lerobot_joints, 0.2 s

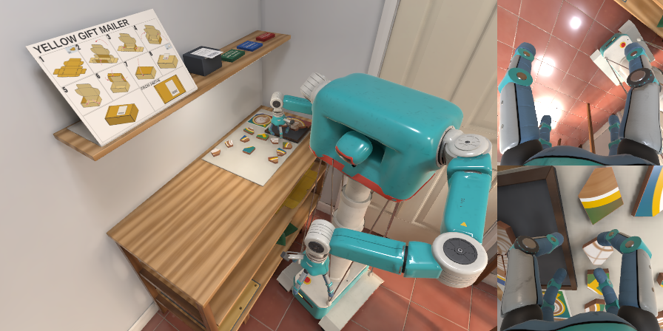R joints -49 8 57 123 41 -104 -16, -79 -557 887, -12 0 -99, 81 -58 -10, 59, tips 0 -36 124, 37 0 123, 0 37 123, -37 0 123. L joints 71 38 -78 92 -101 79 -23, 462 139 952, 0 0 -100, 0 -100 0, 126, tips 0 73 123, 73 0 123, 0 -73 123, -73 0 123. Torso joints 558. Base. Camera 851 364 1797, -45 -60 -66, -77 63 -5
{"right_j1.pos": -49.0, "right_j2.pos": 8.3, "right_j3.pos": 57.2, "right_j4.pos": 123.3, "right_j5.pos": 40.9, "right_j6.pos": -104.2, "right_j7.pos": -16.3, "right_grip.pos": 47, "right_thumb_x.pos": 0.0, "right_thumb_y.pos": -36.3, "right_thumb_z.pos": 123.6, "right_index_x.pos": 36.7, "right_index_y.pos": 0.0, "right_index_z.pos": 123.3, "right_middle_x.pos": 0.0, "right_middle_y.pos": 36.5, "right_middle_z.pos": 123.3, "right_ring_x.pos": -36.7, "right_ring_y.pos": 0.0, "right_ring_z.pos": 123.0, "left_j1.pos": 71.0, "left_j2.pos": 38.4, "left_j3.pos": -77.8, "left_j4.pos": 91.6, "left_j5.pos": -101.2, "left_j6.pos": 79.4, "left_j7.pos": -22.6, "left_grip.pos": 100, "left_thumb_x.pos": 0.0, "left_thumb_y.pos": 72.7, "left_thumb_z.pos": 123.1, "left_index_x.pos": 72.8, "left_index_y.pos": 0.0, "left_index_z.pos": 123.1, "left_middle_x.pos": 0.0, "left_middle_y.pos": -72.8, "left_middle_z.pos": 123.1, "left_ring_x.pos": -72.8, "left_ring_y.pos": 0.0, "left_ring_z.pos": 123.1, "t1.pos": 557.7, "forward.pos": 0.0, "left.pos": 0.0, "turn_left.pos": 0.0}

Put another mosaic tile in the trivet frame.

{"right_j1.pos": -45.7, "right_j2.pos": 5.7, "right_j3.pos": 51.4, "right_j4.pos": 131.3, "right_j5.pos": 38.0, "right_j6.pos": -106.9, "right_j7.pos": -4.0, "right_grip.pos": 47, "right_thumb_x.pos": 0.0, "right_thumb_y.pos": -36.4, "right_thumb_z.pos": 123.6, "right_index_x.pos": 37.1, "right_index_y.pos": 0.0, "right_index_z.pos": 123.2, "right_middle_x.pos": 0.0, "right_middle_y.pos": 37.1, "right_middle_z.pos": 123.3, "right_ring_x.pos": -36.9, "right_ring_y.pos": 0.0, "right_ring_z.pos": 123.0, "left_j1.pos": 70.9, "left_j2.pos": 38.4, "left_j3.pos": -77.8, "left_j4.pos": 91.5, "left_j5.pos": -101.3, "left_j6.pos": 79.3, "left_j7.pos": -22.7, "left_grip.pos": 100, "left_thumb_x.pos": 0.0, "left_thumb_y.pos": 72.7, "left_thumb_z.pos": 123.1, "left_index_x.pos": 72.8, "left_index_y.pos": 0.0, "left_index_z.pos": 123.1, "left_middle_x.pos": 0.0, "left_middle_y.pos": -72.8, "left_middle_z.pos": 123.1, "left_ring_x.pos": -72.8, "left_ring_y.pos": 0.0, "left_ring_z.pos": 123.1, "t1.pos": 558.5, "forward.pos": 0.0, "left.pos": 0.0, "turn_left.pos": 0.0}
